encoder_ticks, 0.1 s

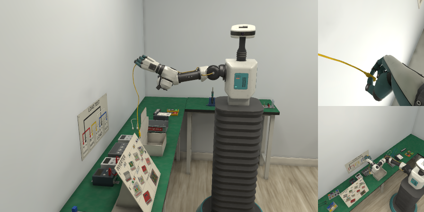R joints 7 80 106 -35 -98 -9, 305 -644 659, -56 -78 28, 82 -48 31, 0, tips 18 35 106, 19 55 108, 7 45 63, -10 43 56, -22 42 51. Torso joints 451. Base. Camera 2020 -213 920, -94 -16 -30, -17 99 -1
2129,2954,3250,1655,937,1944,0,18,35,106,19,55,108,7,45,63,-10,43,56,-22,42,51,451,0,0,2048

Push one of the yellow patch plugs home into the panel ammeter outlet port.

2133,2949,3249,1651,940,1939,0,21,49,99,23,40,97,6,45,64,-10,43,56,-22,41,51,451,0,0,2048
